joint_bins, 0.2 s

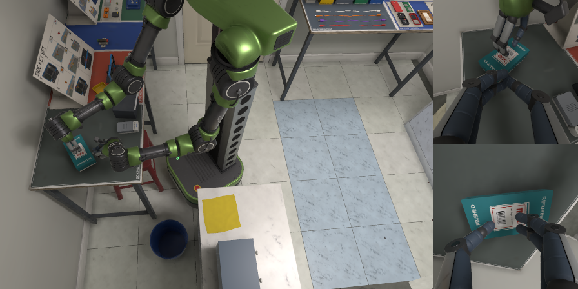R joints -10 32 60 -34 -95 -84, 650 -171 73, 0 11 -99, -3 99 11, 35, tips 0 -27 145, 12 25 147, -12 25 147. L joints -15 8 90 60 -86 39, 565 -65 128, 51 -57 -64, -74 -67 0, 0, tips 0 4 145, 12 -5 146, -12 -4 146. Torso joints 728. Base. Camera 500 677 1332, -30 -35 -89, -83 56 6

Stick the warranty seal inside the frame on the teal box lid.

124 130 122 122 128 133 70 128 128 128 128 128 128 128 128 128 133 111 154 129 119 133 0 128 128 128 128 128 128 128 128 128 128 128 128 128
